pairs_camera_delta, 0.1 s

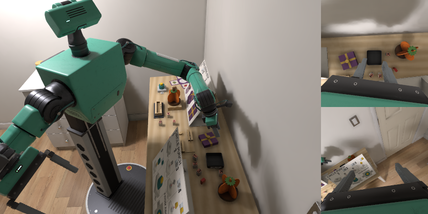R -249 208 544, 78 56 28, -31 73 -61, 110. L 283 119 1089, 40 75 52, -22 63 -74, 42. Base. Camera 1034, -8 -77 -63

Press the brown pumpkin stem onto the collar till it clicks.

R: position x=+0 y=+0 z=+0 rotation rx=-0.1 ry=+0.0 rz=+0.0 | L: position x=-7 y=-46 z=+29 rotation rx=-0.5 ry=-2.5 rz=-2.2 | base forward=+0 left=+0 turn_left=+0.0
